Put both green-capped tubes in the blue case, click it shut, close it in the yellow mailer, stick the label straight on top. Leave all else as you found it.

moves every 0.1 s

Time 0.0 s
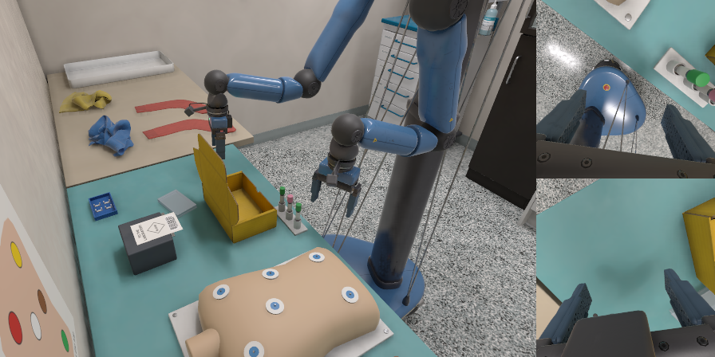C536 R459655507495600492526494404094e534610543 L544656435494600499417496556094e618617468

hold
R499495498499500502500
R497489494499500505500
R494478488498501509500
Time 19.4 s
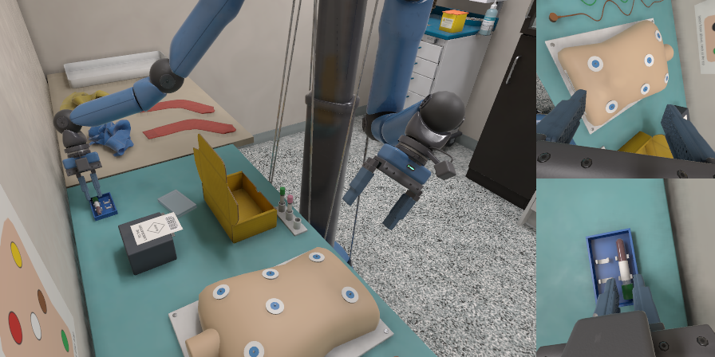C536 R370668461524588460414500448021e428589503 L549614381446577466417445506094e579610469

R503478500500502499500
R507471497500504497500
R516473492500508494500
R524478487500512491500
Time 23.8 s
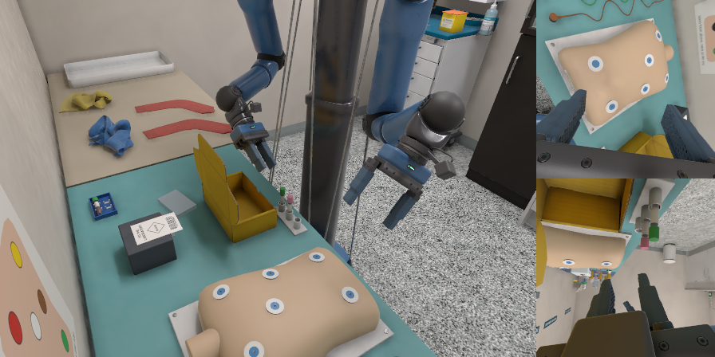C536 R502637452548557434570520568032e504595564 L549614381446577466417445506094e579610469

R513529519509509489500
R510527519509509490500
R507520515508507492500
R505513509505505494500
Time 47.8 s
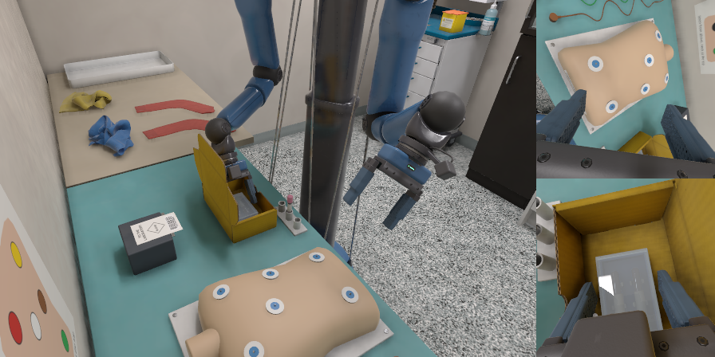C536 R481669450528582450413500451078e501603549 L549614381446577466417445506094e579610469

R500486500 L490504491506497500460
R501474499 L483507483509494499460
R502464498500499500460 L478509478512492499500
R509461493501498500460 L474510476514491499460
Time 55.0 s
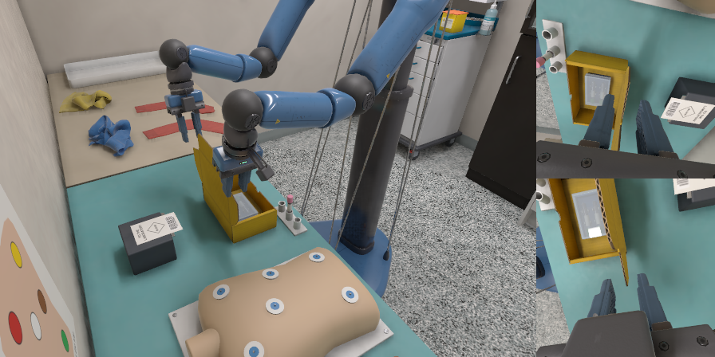C536 R447625474513597478413501450030e497590539 L482625415487597523413500451029e551581450

R501505499 L500505501
R502511498 L500511501
R503517497 L499517502
R504520496499500501500 L497520503
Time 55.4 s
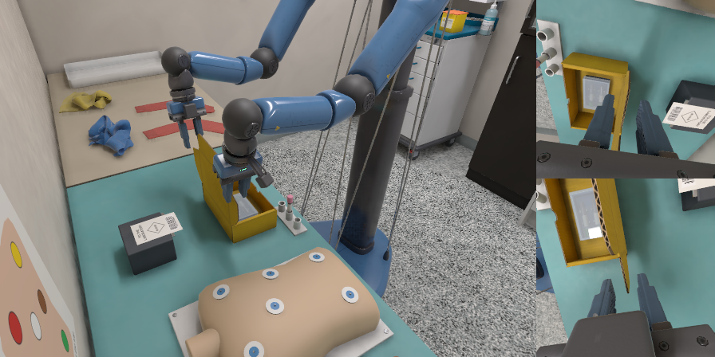C536 R448631473513597478413501450030e498591539 L481631415487597523413500451029e552582450

R503517496 L498517503
R502511497 L499511503
R501505499 L500505502500499500500
hold
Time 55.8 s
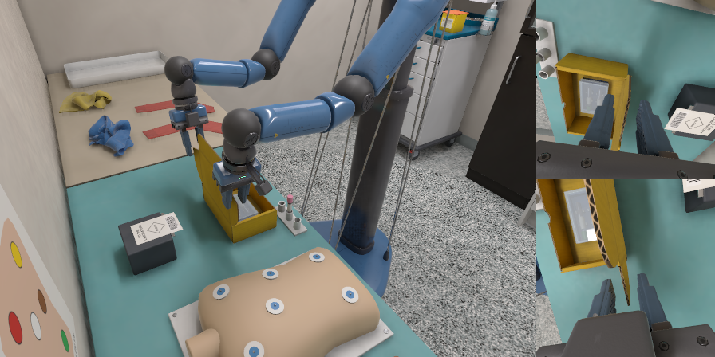C536 R449636472513597477413500450030e499592539 L481636416487597523413500450029e552582451

hold
R500500501500500500470 L500499500500500500470
hold
hold
hold
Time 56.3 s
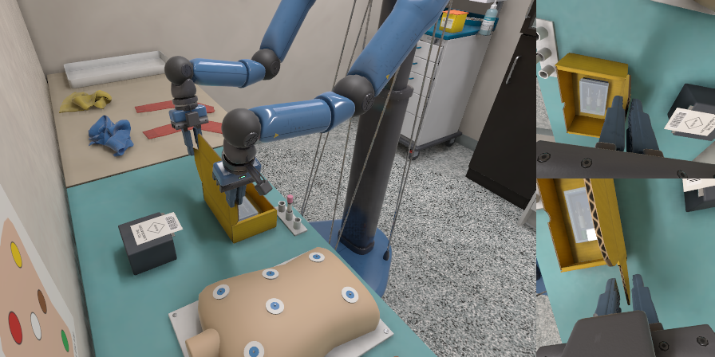C536 R449636472513597477413500450012e499592539 L481635416487597523413500450003e552582451

R501499500
hold
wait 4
R500499499
L501499501
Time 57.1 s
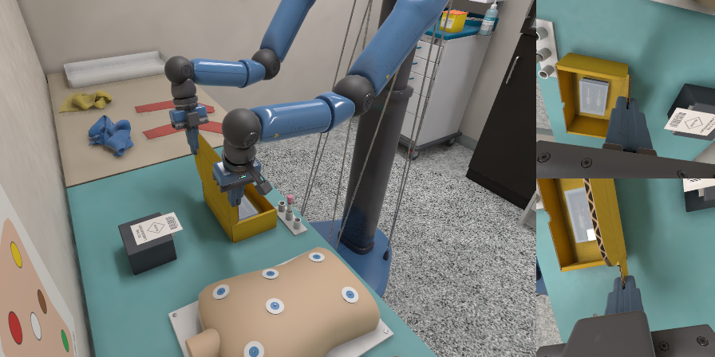C536 R449636472513597477413500450002e499592539 L481635416487597523413500450002e552582451

hold
hold
R502500501500505500500 L502500502500496501500
R504500502499510501500 L503500504499491501500
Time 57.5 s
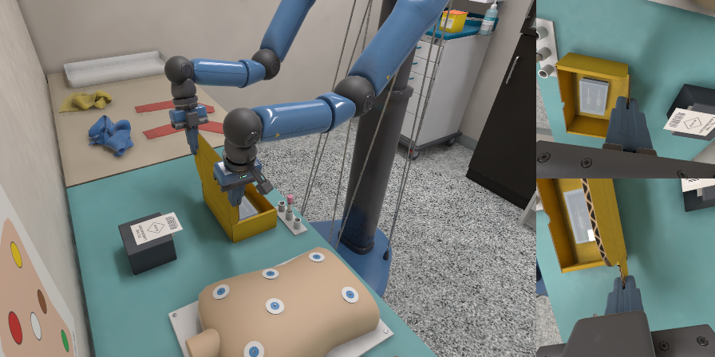C536 R449636472512597477413500451002e499593540 L481635416487597522414500450002e553583452

R506500503499514502500 L505500505499486502500
R508499502498517503500 L507500505499483503500
R509499502498518503500 L507500505499482503500
R508500502498518502500 L506500506499481503500
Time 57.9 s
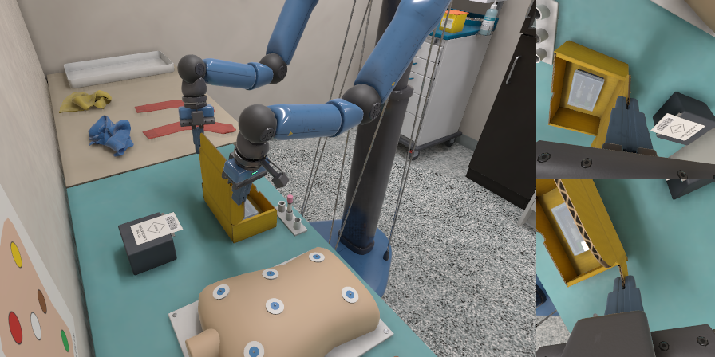C536 R452636473502596473403495476002e506598544 L484635418477596516429495429002e559591457

R507501501497519502500 L505501506499481503500
R507501501497519502500 L504502506500482503500
R508501501497518502500 L504501506500482503500
R508501500497518502500 L505501507500481503500
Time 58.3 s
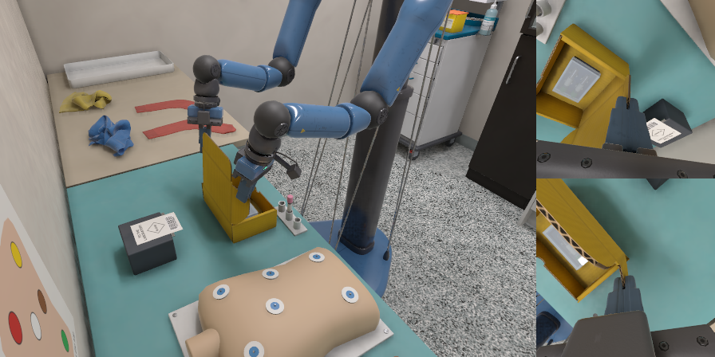C536 R455636474491595469400492504002e513602549 L486636420469595508452492413002e566597462

R508501500497519502500 L505501507500481504500
R508501500496518502500 L504501507500482504500
R508501500496518502500 L504501507500483505500
R508501499495518502500 L504502507500482505500
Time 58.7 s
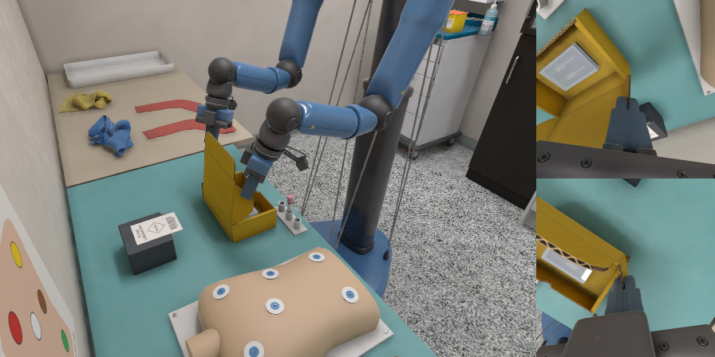C536 R458637474479593468406490532002e519605552 L488636423462593498479490403002e573602469

R508502499495517503500 L504503507501482506500
R508502499495517503500 L504503507501483506500
R508503499494517502500 L503503508501483506500
R508502499494517502500 L503503508501483506500
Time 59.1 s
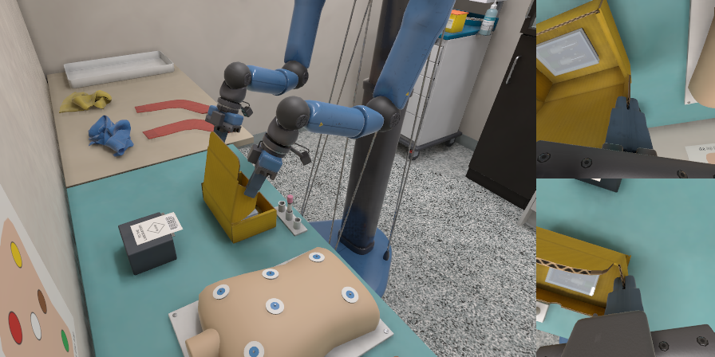C536 R461638474468589468417490554002e525607556 L489637426456589489504490401002e580606475

R508502498494517502500 L503503507502483506500
R507503498493517502500 L502503507502484507500
R507504498492516504500 L503504507501485509500
R509505499491515505500 L504505508500485510500
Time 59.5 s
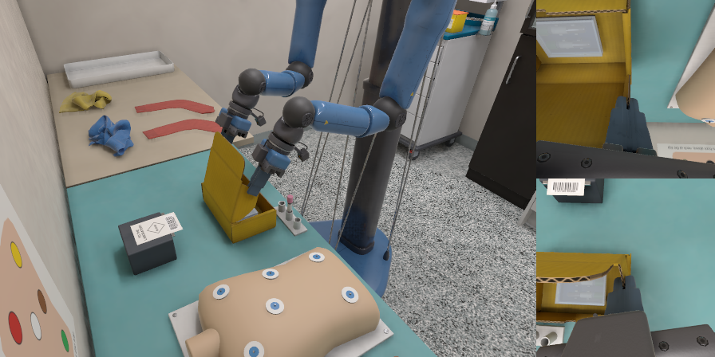C536 R465639473455584469437494577002e529608560 L490639429450584477533494406002e587608481

R510505500490513506500 L505506508500486511500
R510506501490512507500 L505507508500488512500
R509508502489509510500 L506509507498491514500
R509511503489506513500 L508512507495494516500
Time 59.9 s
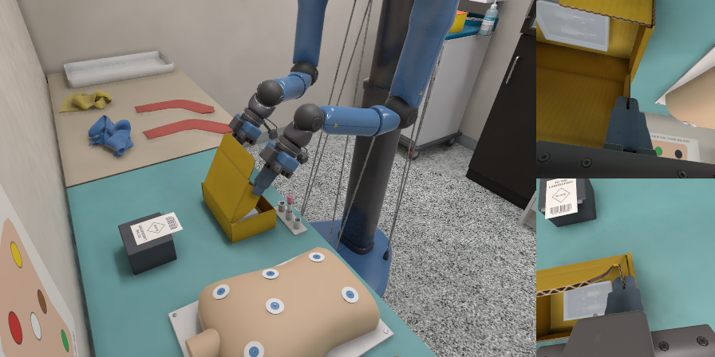C536 R469642474440572466452501588002e535609567 L493642432440572466551501414002e599610488

R509513504490503515500 L509513506493497516500
R509513504491501515500 L509513505492499516500
R508514504491500516500 L508514504491500516500
R506514504491500515500 L506514503491500515500
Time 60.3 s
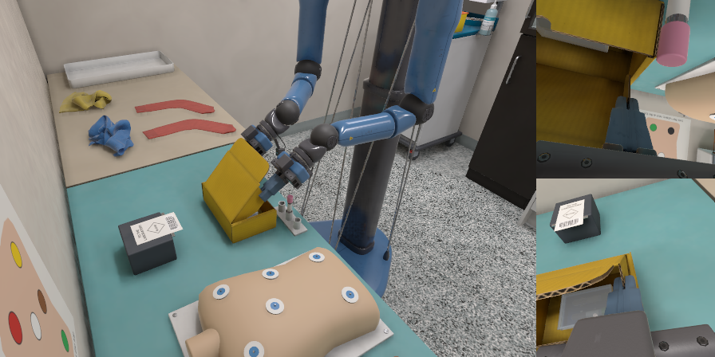C536 R473648476424550459454503589002e538610576 L496648435425550456553504415002e612610495

R505513503492500513500 L505513502493500513500
R503510502494500510511 L503510502495500510500
R501506501497500505500 L501505501497500505500
hold
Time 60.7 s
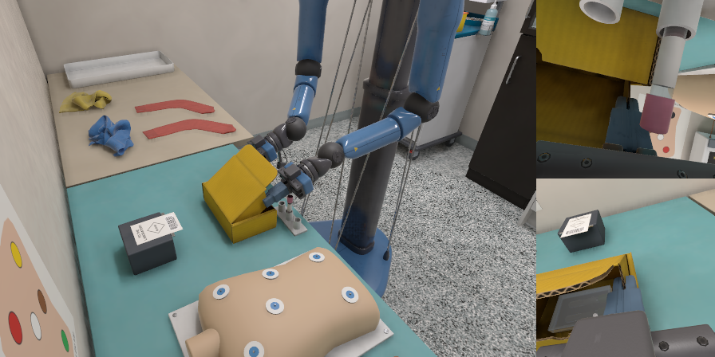C536 R474652477418534455453504588010e539610578 L498652435419535453552504415002e615609496

R500499500
hold
L500500500
L500500500
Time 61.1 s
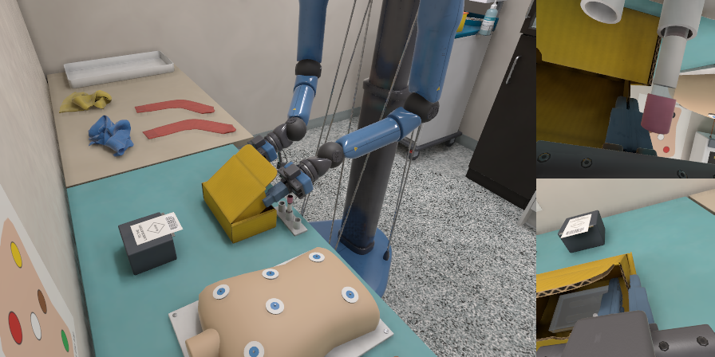C536 R474652477418534455453504588013e539610578 L498652436419535453552504415002e615609496

hold
hold
R504498502
R510496505
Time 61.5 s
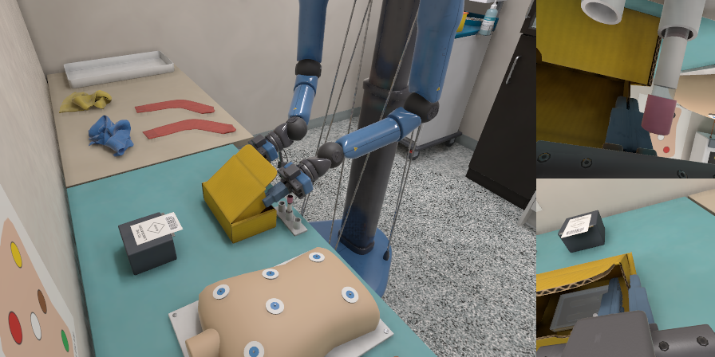C536 R475652477418534455453504588013e539610579 L498652436419535453552504415002e615609496

R515494508
R517492511
R510494514500501499500
R499496518501501498540
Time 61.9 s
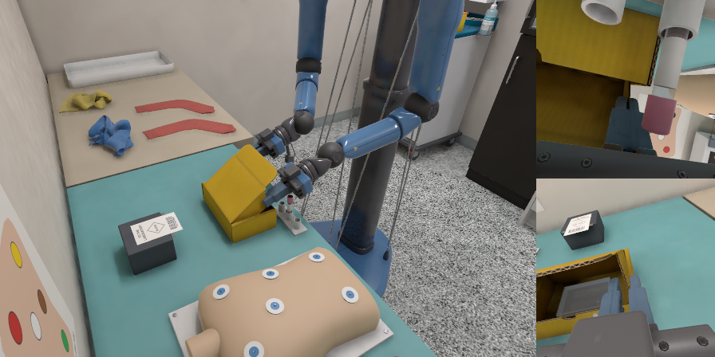C536 R481649483418535455454505589013e540610585 L498652436419535453552504415002e615609496

R488497525504502494540
R481496530506503489540
R478492527506502486540
R477489520506500485540
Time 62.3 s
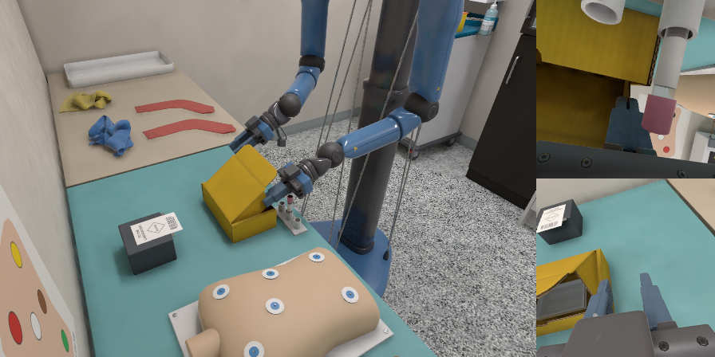C536 R473647493423550461457505590037e544609592 L498652436419535452552504415002e615609496

R477488508504496485540
R478487496502493485540
R480489485501490486540
R484493478501487488534
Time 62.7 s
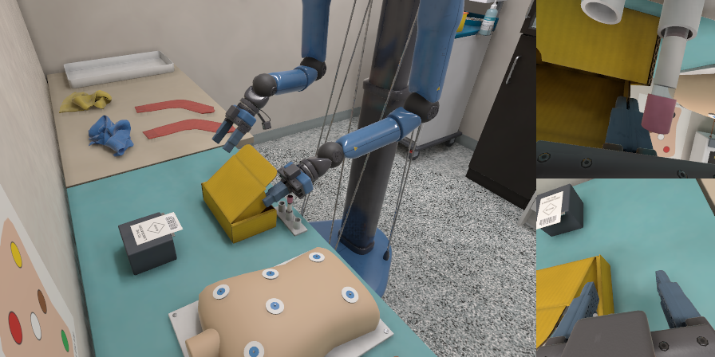C536 R463642493441568456450511586074e544610584 L498652436419535452552504415002e615609496

R489497474500486489500
R493499471499485490500
R495500470499485491500
R498502471500484491500
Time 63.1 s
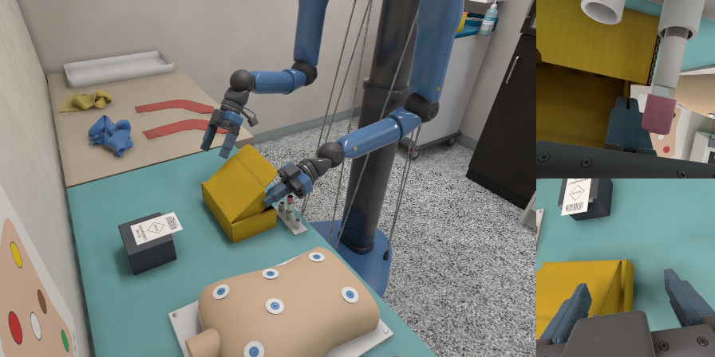C536 R459641479466575444433522570094e534610571 L498652436419535452552504415002e615609496

R500504472499484491500
R501505472499485491500
R502506472499485491500
R504505473499484491500
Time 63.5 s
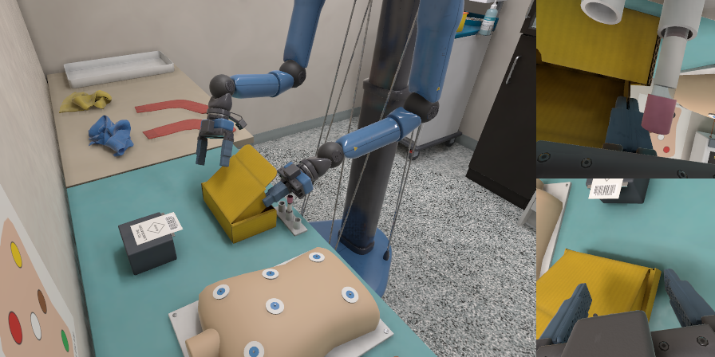C536 R460644466491578438421533552094e523607560 L498652436419535452552504415002e615609496

R505504474499484491500
R505503476499485491500
R505502477498485491500
R505501478497485491500
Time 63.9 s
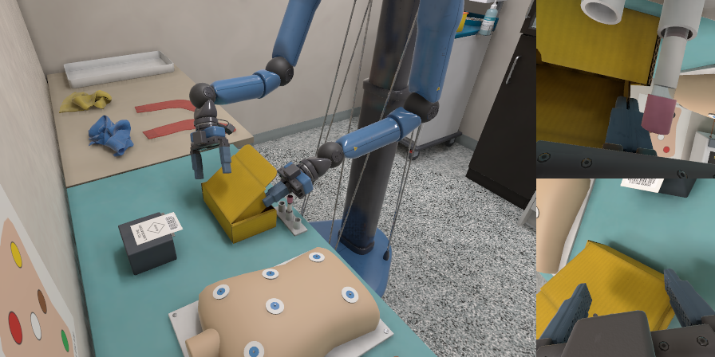C536 R462645455517575437417546531094e511601549 L498652436419535452552504415002e615609496

R506503481497487492500
R507506485497489493500
R508513490498493496500
R507518495499496498500
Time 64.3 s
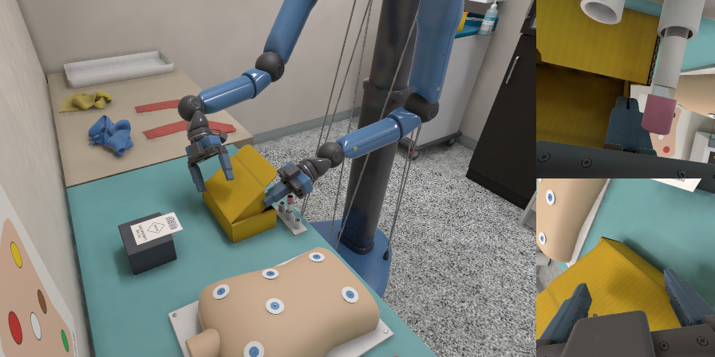C536 R466650449533571438418554517094e503595541 L498652436419535452552504415002e615609496

R505516499
R502509500 L500500500500500501511
R501504501
hold
